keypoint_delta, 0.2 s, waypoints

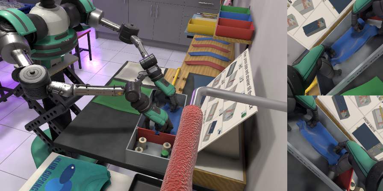R 82 635 677, 0 100 2, 100 0 -3, 50, tips 15 14 124, 24 79 125, 6 79 125, -10 41 64, -22 40 59. L 124 636 839, -1 100 -1, -88 0 47, 56, tips 15 -14 124, 22 -86 123, 6 -83 125, -10 -40 66, -21 -39 59. Base. Camera 664, 3 57 82, 100 -4 0

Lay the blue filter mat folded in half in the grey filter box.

R503499499496501500505501500t500500499i500501500r500500501l500500500 L503500498505501498497501502t500499500i502506502m500501500r500500500l500500500 B500500500
